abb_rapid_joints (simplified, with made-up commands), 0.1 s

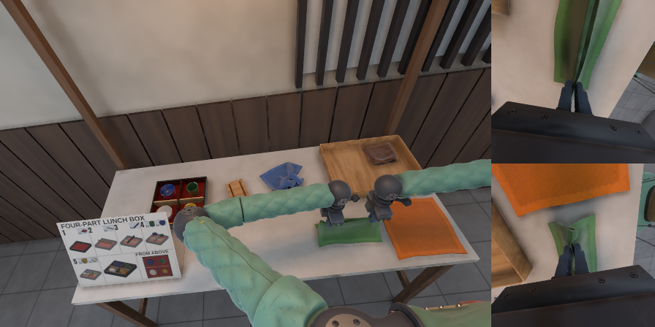R joints 74 41 -101 123 -113 78 -5, 568 -87 894, 0 0 -100, -100 0 0, 7. L joints 64 41 -91 123 64 -86 -7, 568 85 894, 0 1 -100, -100 0 0, 8. Torso joints 797. Base. Camera 46 353 1878, 67 4 -74, -6 -99 -10
T_ROB_R: MoveAbsJ [73.9,41.0,-101.4,122.6,-113.0,78.3,-4.9], v10, fine, tool0;
T_ROB_R: g_MoveTo 7.3;
T_ROB_L: MoveAbsJ [64.4,41.3,-90.6,122.6,63.8,-86.1,-7.4], v10, fine, tool0;
T_ROB_L: g_MoveTo 7.5;
Set_torso [797.2];
Set_base [0.0,0.0,0.0];

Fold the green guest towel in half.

T_ROB_R: MoveAbsJ [76.2,40.8,-100.9,122.3,-110.2,79.2,-5.7], v150, fine, tool0;
T_ROB_R: g_MoveTo 6.8;
T_ROB_L: MoveAbsJ [66.1,41.3,-89.4,122.3,66.3,-87.2,-8.1], v200, fine, tool0;
T_ROB_L: g_MoveTo 6.9;
